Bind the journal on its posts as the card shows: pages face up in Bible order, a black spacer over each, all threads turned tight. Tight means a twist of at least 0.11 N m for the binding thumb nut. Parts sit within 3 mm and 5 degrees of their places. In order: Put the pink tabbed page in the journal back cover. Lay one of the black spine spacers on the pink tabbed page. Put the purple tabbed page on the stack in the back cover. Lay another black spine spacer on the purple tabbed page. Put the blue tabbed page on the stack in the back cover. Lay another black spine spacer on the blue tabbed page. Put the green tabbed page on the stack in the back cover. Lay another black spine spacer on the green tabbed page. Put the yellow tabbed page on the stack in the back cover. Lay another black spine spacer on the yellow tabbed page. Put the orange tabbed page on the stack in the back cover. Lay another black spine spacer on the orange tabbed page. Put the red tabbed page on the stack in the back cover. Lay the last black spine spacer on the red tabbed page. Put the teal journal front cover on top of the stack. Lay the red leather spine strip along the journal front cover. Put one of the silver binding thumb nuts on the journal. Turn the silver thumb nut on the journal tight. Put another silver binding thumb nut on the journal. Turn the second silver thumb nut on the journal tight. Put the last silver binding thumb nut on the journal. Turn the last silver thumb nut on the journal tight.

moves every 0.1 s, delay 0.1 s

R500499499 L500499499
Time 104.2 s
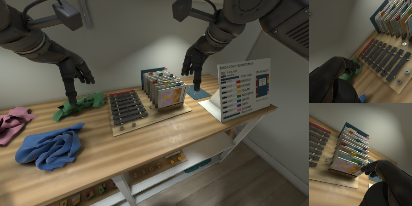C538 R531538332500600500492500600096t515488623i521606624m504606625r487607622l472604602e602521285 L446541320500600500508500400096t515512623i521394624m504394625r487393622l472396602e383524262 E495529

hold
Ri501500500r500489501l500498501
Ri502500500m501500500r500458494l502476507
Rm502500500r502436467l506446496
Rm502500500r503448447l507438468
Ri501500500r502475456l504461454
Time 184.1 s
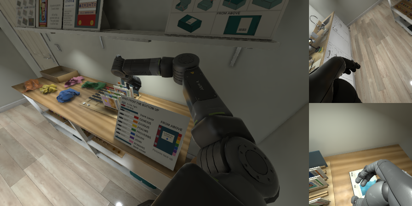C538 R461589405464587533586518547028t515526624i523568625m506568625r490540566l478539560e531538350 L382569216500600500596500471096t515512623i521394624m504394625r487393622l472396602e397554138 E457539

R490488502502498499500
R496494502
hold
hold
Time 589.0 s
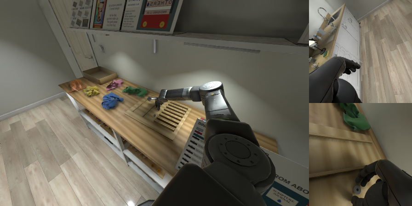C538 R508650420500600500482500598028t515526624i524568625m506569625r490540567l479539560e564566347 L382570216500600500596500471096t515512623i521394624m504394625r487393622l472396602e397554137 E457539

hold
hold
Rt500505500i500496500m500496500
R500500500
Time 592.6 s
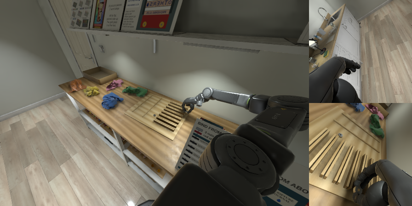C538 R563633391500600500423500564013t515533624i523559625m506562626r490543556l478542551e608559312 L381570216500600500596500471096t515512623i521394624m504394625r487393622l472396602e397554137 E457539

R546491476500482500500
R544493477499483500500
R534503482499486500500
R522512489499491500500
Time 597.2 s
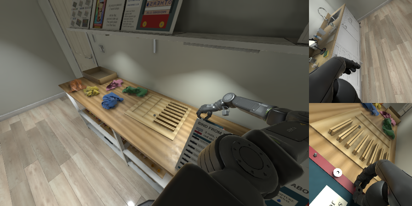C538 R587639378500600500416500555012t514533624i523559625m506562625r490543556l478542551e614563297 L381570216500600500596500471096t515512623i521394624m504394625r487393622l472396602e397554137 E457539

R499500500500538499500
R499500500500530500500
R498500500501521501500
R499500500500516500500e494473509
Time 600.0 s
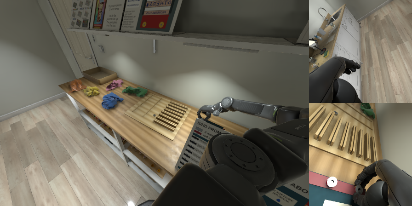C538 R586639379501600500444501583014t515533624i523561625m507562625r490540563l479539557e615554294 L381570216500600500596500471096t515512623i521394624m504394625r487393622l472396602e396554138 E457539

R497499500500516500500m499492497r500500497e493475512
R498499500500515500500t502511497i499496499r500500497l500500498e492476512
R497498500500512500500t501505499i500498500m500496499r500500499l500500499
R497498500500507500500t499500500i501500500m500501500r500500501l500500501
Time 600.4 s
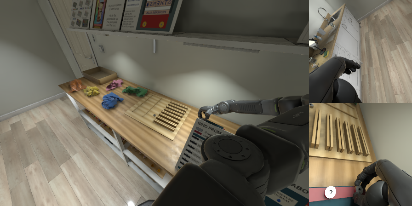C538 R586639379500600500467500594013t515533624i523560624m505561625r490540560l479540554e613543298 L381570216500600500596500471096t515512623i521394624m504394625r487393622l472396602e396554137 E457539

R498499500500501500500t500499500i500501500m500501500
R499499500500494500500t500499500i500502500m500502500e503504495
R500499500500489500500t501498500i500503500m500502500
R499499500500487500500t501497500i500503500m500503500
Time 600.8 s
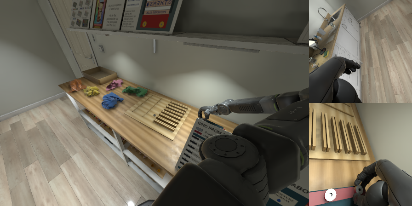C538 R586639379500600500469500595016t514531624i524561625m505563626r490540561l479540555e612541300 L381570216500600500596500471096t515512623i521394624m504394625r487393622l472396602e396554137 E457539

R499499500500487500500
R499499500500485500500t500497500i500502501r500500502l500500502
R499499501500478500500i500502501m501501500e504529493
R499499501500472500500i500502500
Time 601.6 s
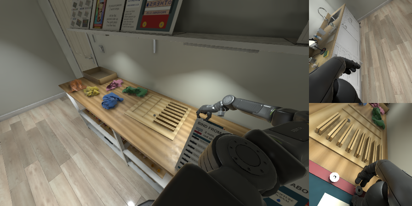C538 R586639379500600500421500562023t515528624i524565625m506566626r490540564l479540558e614562296 L381570216500600500596500471096t515512623i521394624m504394625r487393622l472396602e396554137 E457539

R499498501500484499500t500502500i500496500m500495500
R499499500500499499500t500503499i500498500m500498499l500500499
R499499499500515500500t501506498i499498499m500498498r500500497l501500497
R499499499500527500500
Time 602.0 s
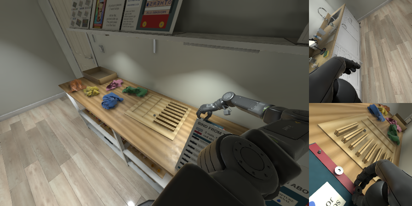C538 R586639379500600500409500541015t515530625i524560625m506561626r490540566l478539560e613564300 L381570216500600500596500471096t515512623i521394624m504394625r487393622l472396602e396554137 E457539

R498499499500534499500t501508498i499497499m500496498
R498499500500538499500i500495499m500494498r500500497l500500497
R498498500500537500500t502509498i500494499m500493498
R498498500501529500500t502510498r500500497
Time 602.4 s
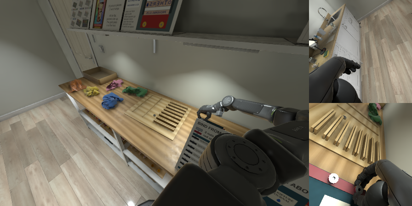C538 R586640379501600500435501576014t514533624i523560625m507562625r491540562l479539556e615557294 L381570216500600500596500471096t515512623i521394624m504394625r487393622l472396602e396554137 E457539

R498499500501520500500t502511497i499494498m499492497r499500497l501501498e495470508
R498499500500516500500t502512497l501501498e494476509
R498499500500515500500t502511497e492478512
R498499500500511500500t501505499i499498500m500497499
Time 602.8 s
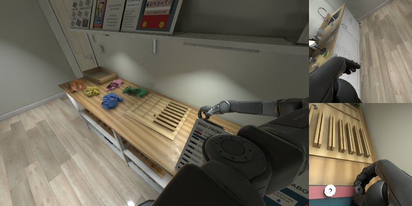C538 R586639379500600500463500593012t514533624i524559625m506561625r490540559l479540553e613545297 L381570216500600500596500471096t515512623i521394624m504394625r487393622l472396602e397554137 E457539

R498499500500506501500t500499500i500501500m501501500r501500501l500499501
R498499499500500500500t500499500m501501500
R499499500500494500500t500498500i500502500m500502500
R499499500500489500500t500498500i500502500m500502500
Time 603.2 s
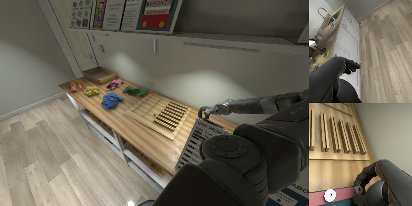C538 R586639379500600500472500596015t514532624i524560625m507563626r491540559l479539554e612541300 L381570216500600500596500471096t515512623i521394624m504394625r487393622l472396602e396554137 E457539

R499499500500487500500t500497500i500503500m500503500
R499499500500486500500t501497500i500505500m500504500r499500502l500500502
R499499500500484500500t501497500m500502499r499500503
R499499501500478500500r499500504l500501504e504528492
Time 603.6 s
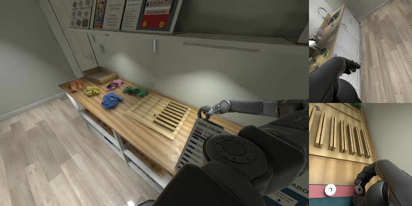C538 R586639379500600500456500590021t514529624i524564625m507566626r491540560l479539554e615548295 L381570216500600500596500471096t515512623i521394624m504394625r487393622l472396602e396554138 E457539

R499499501500472500500r500501503
R499499501500468500500r500501503l500500503
R499499500500468500500t500505500i500495500m500496500r500500503
R500499500500468499500
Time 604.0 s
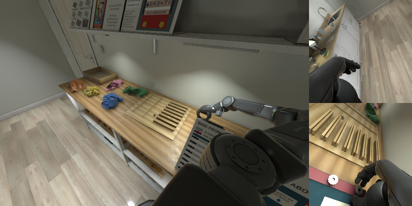C538 R586639379500600500424500565025t515527624i524566625m507567625r490541564l478539559e614562296 L381570216500600500596500471096t515512623i521394624m504394625r487393622l472396602e396554138 E457539

R499499501500473499500i499495500m500496500
R499499501500485500500t500504500i499495500m500496500
R499499500500500500500t500499500m500495500
R499499499500517500500t500502499i500499499m499500500
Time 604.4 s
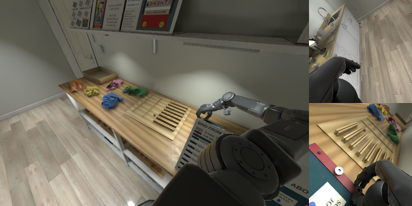C538 R586639379499600500408499540015t515531625i524560626m507562625r490540566l478539559e613564300 L381570216500600500596500471096t515512623i521394624m504394625r487393622l472396602e396554137 E457539

R499500499500529499500t501508498i500498499m500499499r500500498l501500499
R499500499500536499500t502513496i499496498m500497498r500500497l501500497
R499499500500538500500t502509498i499496499
R498499501500535500500t502509498m500495498r500500497
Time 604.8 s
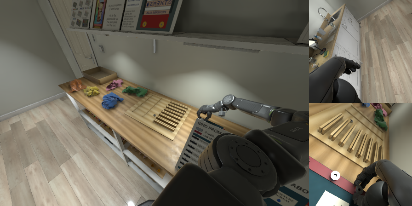C538 R586639379501600500427500568014t514533624i524560625m506562625r490540565l479539558e615560295 L381570216500600500596500471096t515512623i521394624m504394625r487393622l472396602e396554137 E457539

R498499501500527500500t502509497i499494498m499494497r500500497l501501498
R498499501500520500500t501510497l501501498e494469510
R498499500500516500500r500500497l500501498e493475511
R499498500501514500500m500495498l500500498e493478510
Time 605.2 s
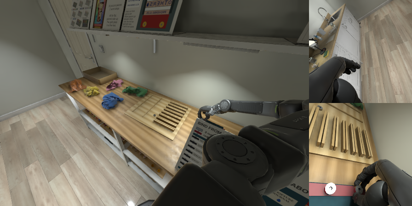C538 R586639379500600500461501592013t515533624i524560625m506562624r490540561l479540555e613544298 L381570216500600500596500471096t515512623i521394624m504394625r487393622l472396602e397554137 E457539

R498498500500511500500t501504499i499498499m500498499r500500499l500500499
R498498500500507501500t500499500i500501500m500501500r500500501l500500501
R499499500500500500500m500501500
R500499500500493500500t501498500i500502500m500502500e503506495
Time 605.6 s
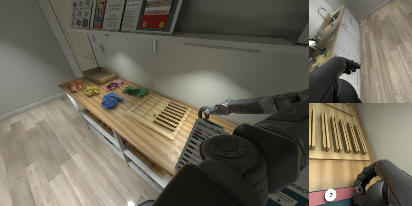C538 R586640378500600500473500596015t514532624i524560625m506563625r490540560l479540554e612541300 L381570216500600500596500471096t515512623i521394624m504394625r487393622l472396602e397554137 E457539

R500499501500489500500t501498500i500502500m500502500r500500501l501500501
R499499501500487500500t500497500i500503500m500503500
R499499500500487500500i500503500m500501500
R499500500500484500500t500498500i500503500m500501500r500500502l500500502
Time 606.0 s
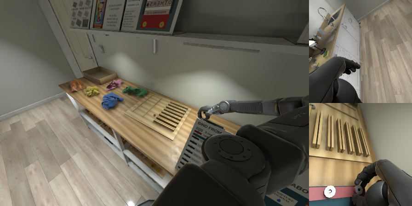C538 R587639379500600500461500592020t515530624i524563625m506565625r490540561l479540555e614546297 L381570216500600500596500471096t515512623i521394624m504394625r487393622l472396602e397554137 E457539

R499500500500478500500l500499502e504529492
R498499500500472500500t500499500i500502500m501501500r500500502l500499503
R499498500500468500500t500499500r500500502
R499499501500467500500t500504500i500496500m501496500r500500503l500500502
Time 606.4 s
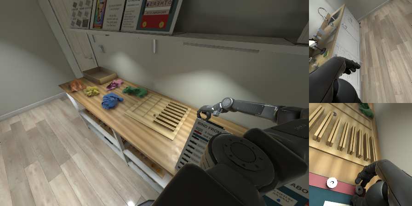C538 R586640379500600500436500577023t515528624i524566625m506566625r490540563l479539557e615557294 L381570216500600500596500471096t515512623i521394624m504394625r487393622l472396602e396554138 E457539

R500499501500468499500i500496500
R500499501500472499500i500496500m500496500l500500501
R499499500500484500500t500499500i500496500m500496500
Ri500496500m499500500
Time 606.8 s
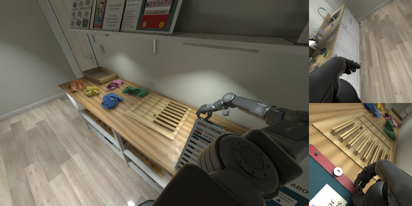C538 R587639379500600500410500543017t515531624i524563625m507563625r490540566l479539559e613564300 L381570216500600500596500471096t515512623i521394624m504394625r487393622l472396602e396554137 E457539

R499499500t500503500i499500500m500499500r500501499
Rt501506499i499500499m500499499r500500497l500500498
Rm500498499l501500497
Rt500506499i500497500m500496499r500500497
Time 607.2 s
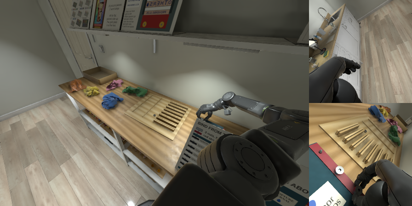C538 R587639379499600500408499539016t515531624i523561625m507562625r490540565l479539559e612565301 L381570216500600500596500471096t515512623i521394624m504394625r487393622l472396602e397554137 E457539

R498499500500502500500t500507498i500496499r500500497l501501497
R498499500500512499500t500508498m500495499
R499499500500523499500r500500497l500500498
R499499499500532500500r499500497l500500498
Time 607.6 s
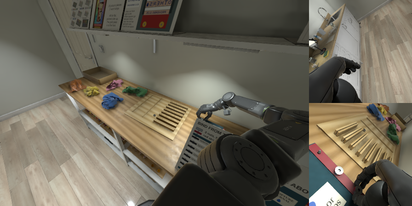C538 R586639379500600500410500545014t515532624i524560625m507561625r491540561l479540555e613564299 L381570216500600500596500471096t515512623i521394624m504394625r487393622l472396602e396554137 E457539

R499499499500535500500t502509498m499496498l500500498
R499499500500536500500t502509497i499497499m499495497r500501497l500501498
R499499500500532500500t502510497i499496499m499494497r500501498l500501498
R498499500501524500500t502511497i499495499m500493498
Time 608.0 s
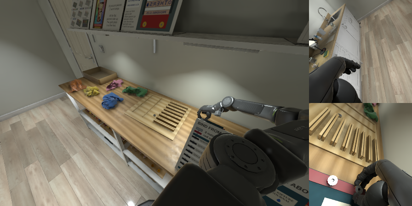C538 R587639379500600500440500580013t515533624i524561625m506562625r490540558l479540553e615556294 L381570216500600500596500471096t515512623i521394624m504394625r487393622l472396602e396554137 E457539

R498499500501517500500t501510497r500501499l500501499e494471510
R499499500500514500500i499494498m500493497l500501499e493475511
R499499500499514500500t501509497i499495498m500494497e492478512
R498499500500511500500t500504499i500498499m500498499
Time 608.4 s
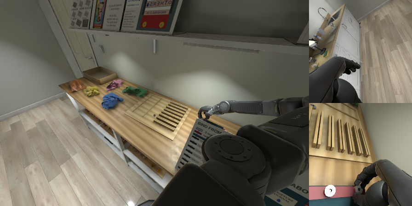C538 R587640379500600500464500593013t515533624i524560625m506561625r490541557l478541551e613544298 L381570216500600500596500471096t515512623i521394624m504394625r487393622l472396602e397554137 E457539

Rt500499500i500501500m500501500r500499500l500499501
R499499499500499500500i500502500m500501500e500498499
R500499500499493500500t501498500i500502500m500502500e503505495
R500499500500489500500t501498500i500502500m500502500
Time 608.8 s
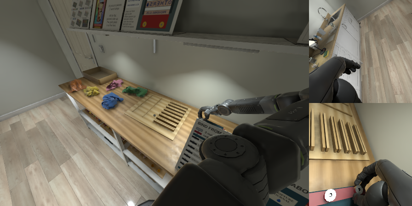C538 R586639378500600500472500596016t515532624i524562625m506563625r490541557l478541552e612540300 L381570216500600500596500471096t515512623i521394624m504394625r487393622l472396602e397554137 E457539

R499499500500487500500t500496500i500503500m500503500
R498499500500487500500i500503500
R499500500500484500500r500500501
R500500501500478499500r500500503l500500502e504528492
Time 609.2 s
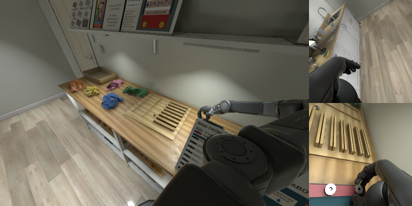C538 R586639378500600500457500590022t515529624i524565625m506566625r490540557l478541552e614548295 L381570216500600500596500471096t515512623i521394624m504394625r487393622l472396602e397554137 E457539

R499499501500472500500t500499500r500499504l501499505
R498499501500469500500r500500506
R499499501500468500500t500504501i500497501m500495500r499500507l501499506
R500499500500467500500
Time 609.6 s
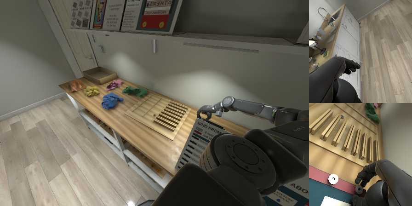C538 R586640379500600500428500570024t515528624i524566625m506567625r491540561l479540556e615560294 L381570216500600500596500471096t515512623i521394624m504394625r487393622l472396602e396554137 E457539

R499499500500472500500t500504500i500495500m500495500
R499499500t500503500m500499500
R499499500500501499500t500505499i499497499m500498499r500500499l500500499
R499499499500517499500t500508498i499497499m500497498r500500497l500500497
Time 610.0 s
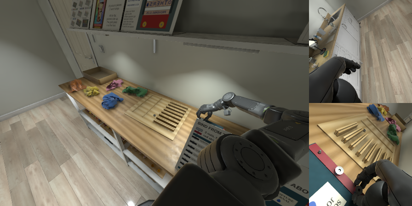C538 R587640378499600500409499541016t515531625i524561625m506562626r490540566l479539560e613565300 L381570216500600500596500471096t515512623i521394624m504394625r487393622l472396602e396554137 E457539

R499499499500528500500t500506498i499498499
R499499500500535500500t501506498i500497499m500496498r500500497
R499499500500537500500t502507498m500495498r500500497l501501498
R498498500500536499500t502508498i499496499m500494498l501501498
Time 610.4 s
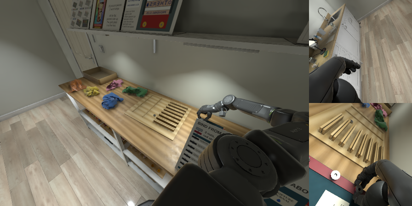C538 R587640378500600500426500567014t514533624i524561625m506563625r490540563l478539557e615561295 L381570216500600500596500471096t515512623i521394624m504394625r487393622l472396602e396554137 E457539

R498498500500528500500t502509497i499495499r500500497l501501498
R497499501501519500500t502510497m500493498r500501497l500500498
R498499501501515500500i499495498l500500498e493475511
R498498500500514500500t502512496i499494498r500501497l500500498e492477512
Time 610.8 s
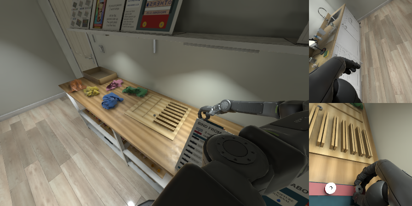C538 R587640378500600500458500591013t515533624i524560625m506562625r490540560l479540555e614547296 L381570216500600500596500471096t515512623i521394624m504394625r487393622l472396602e396554137 E457539

R497498500500512500500t501507498i499497499m500496498r500500499l500500499
R497499500500507500500t500501500i500499500m500499500r500500501l500500501
R498499500500501500500t500499500i500501500m500501500e500498499
R499499500500495500500t500499500i500502500m500502500e502504497
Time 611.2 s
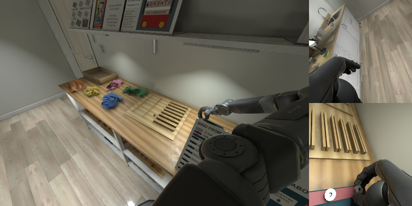C538 R586640378500600500473500596014t514533624i524560625m506562625r490541558l478540553e611539301 L381570216500600500596500471096t515512623i521394624m504394625r487393622l472396602e396554137 E457539

R500499500500491500500t501498500i500503500m500503500e506512491
R499499500500489500500t501497500i500503500m500503500
R499499500500488500500t500497500i500504500m500503500e508522487
R499499500500487500500t500497500r500500502l500500502
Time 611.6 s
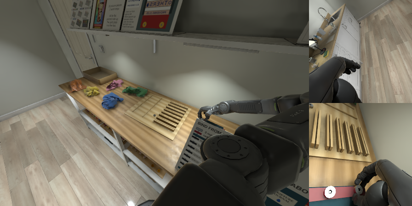C538 R587640379500600500463500593019t515530624i524563625m506565626r490541559l478540554e613544298 L381570216500600500596500471096t515512623i521394624m504394625r487393622l472396602e397554137 E457539

R499499500499482500500r500501503l501499503
R499499500500475500500r500500504
R499499501500470500500t500499500r500501503l501499503
R499499501500469500500t500501500m500498500r500499504l500499503
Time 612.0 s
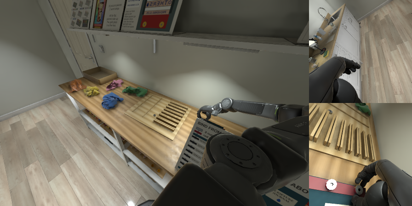C538 R587639378500600500441500581024t515528624i524566625m506567626r490541562l479540557e615555294 L381570216500600500596500471096t515512623i521394624m504394625r487393622l472396602e396554137 E457539

R499499501500468500500t500505500i500496500m500494500
R500499500500468500500l500500501
R499499501500477500500t500505500i500496500m500494500
Rt500499500i500496500m500499499
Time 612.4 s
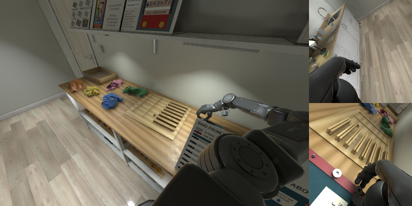C538 R587639378499600500410499544017t515531624i524563625m506563626r490540566l478539560e613565300 L381570216500600500596500471096t515512623i521394624m504394625r487393622l472396602e396554137 E457539

R499499500500508499500t500501499i499500500m500498499
R499499499500522499500t500507498i499499499m500497498r500500499l500500499
R499499499500531500500t501512497i499497499m500495499r500500497l501500497
R499499499500535500500t502512497i500495499m500494498
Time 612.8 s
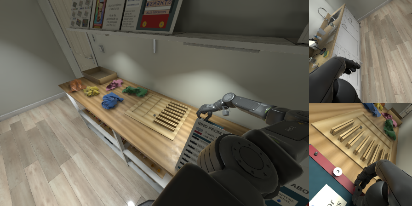C538 R587639378500600500415500552016t515531624i523562625m506561625r490540566l478539560e614563297 L381570216500600500596500471096t515512623i521394624m504394625r487393622l472396602e396554137 E457539

R499499500500537499500t502512497m499493498r500500497l501501497e503465492
R498499500500533499500i499495498m499493497r500500497l501501497 Le500501500
R497499500501523500500t502510497i499494498m499492497r500500497e495462508
R498499500501516500500t501508497i499495498m500494497r500500497l500500498
